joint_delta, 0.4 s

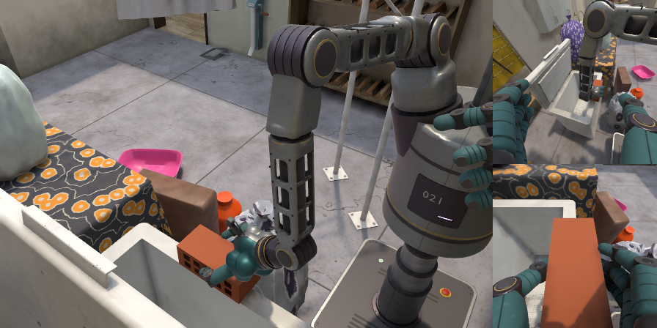R joints 7 69 -8 102 88 -59 80, 578 -472 11, -4 -73 -69, -100 3 3, 93, tips 0 -63 231, 37 65 235, 0 58 234, -37 64 234. L joints -7 -9 -10 143 68 39 -48, 496 15 600, 42 -78 -45, -91 -36 -22, 202, tips 0 120 232, 37 -117 234, 0 -117 234, -37 -117 234. Torso joints 294. Camera 1149 47 1010, -62 -46 -63, -59 81 0

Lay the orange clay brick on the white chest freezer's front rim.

R499497501506495502504485t500523496i500483498m500490498r500483498 L500500499500500502498500
